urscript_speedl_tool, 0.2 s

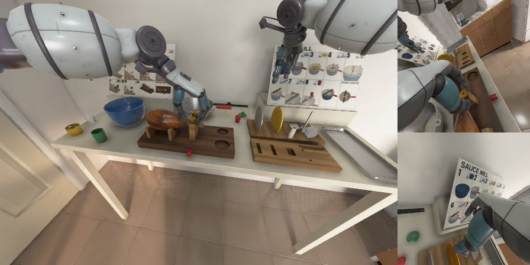R 369 151 624, 1 100 -1, 77 0 64, 59, tips 21 4 153, 21 112 155, 9 54 93. L -29 252 440, 1 100 0, -100 0 2, 34, tips 21 -31 153, 34 -85 154, 9 -86 154. Base. Head 0 36. Camera 393, 0 59 80, 100 0 0

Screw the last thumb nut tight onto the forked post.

speedl(in_tool([0.000, 0.000, 0.000, 0.00, 0.00, 0.00]), a=5) # right
rq_move(129) # right
set_thumb([0.000, 0.000, 0.000]) # right
set_index([0.000, 0.000, 0.000]) # right
set_middle([0.000, 0.000, 0.000]) # right
speedl(in_tool([0.000, 0.000, 0.000, 0.00, 0.00, 0.00]), a=5) # left
rq_move(182) # left
set_thumb([-0.003, -0.007, -0.001]) # left
set_index([0.000, 0.000, 0.000]) # left
set_middle([0.001, -0.004, 0.006]) # left
set_base([0.000, 0.000, 0.00])
set_head([0.00, 0.00])
